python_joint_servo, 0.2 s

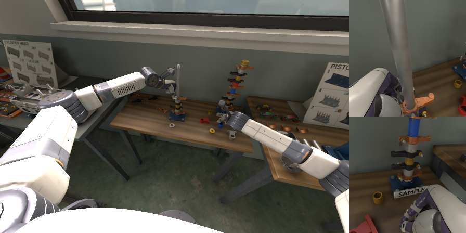R joints 60 40 -77 97 24 -65 113, 657 -150 49, 30 40 -87, 81 -59 0, 0, tips 15 40 125, 17 51 126, 6 43 73, -10 40 65, -21 39 58. L joints 79 41 -80 84 75 -46 52, 686 121 166, -2 -50 -87, -100 4 0, 14, tips 14 -26 124, 15 -66 125, 7 -45 62, -11 -43 56, -22 -42 51. Torso joints 590. Base. Head 12 46. Camera 129 17 582, 68 15 -72, 21 -98 0
right.servo_j([1.049, 0.697, -1.335, 1.695, 0.421, -1.132, 1.973])
right.gripper.move(0.000)
right.move_thumb(0.015, 0.040, 0.125)
right.move_index(0.017, 0.051, 0.126)
right.move_middle(0.006, 0.043, 0.073)
right.move_ring(-0.010, 0.040, 0.065)
right.move_little(-0.021, 0.039, 0.058)
left.servo_j([1.372, 0.717, -1.389, 1.463, 1.314, -0.806, 0.906])
left.gripper.move(0.014)
left.move_thumb(0.014, -0.026, 0.124)
left.move_index(0.015, -0.066, 0.125)
left.move_middle(0.007, -0.045, 0.062)
left.move_ring(-0.011, -0.043, 0.056)
left.move_little(-0.022, -0.042, 0.051)
torso.move(0.590)
base.move(0.000, 0.000, 0.000)
head.move(0.213, 0.803)

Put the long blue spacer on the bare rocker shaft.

right.servo_j([1.049, 0.696, -1.335, 1.694, 0.421, -1.131, 1.973])
right.move_thumb(0.015, 0.046, 0.123)
right.move_index(0.017, 0.047, 0.124)
right.move_middle(0.006, 0.044, 0.072)
right.move_ring(-0.010, 0.041, 0.064)
right.move_little(-0.021, 0.039, 0.059)
left.servo_j([1.370, 0.715, -1.389, 1.460, 1.313, -0.805, 0.906])
left.gripper.move(0.020)
left.move_thumb(0.014, -0.022, 0.124)
left.move_index(0.015, -0.072, 0.125)
left.move_ring(-0.010, -0.043, 0.056)
left.move_little(-0.021, -0.041, 0.051)
head.move(0.215, 0.803)
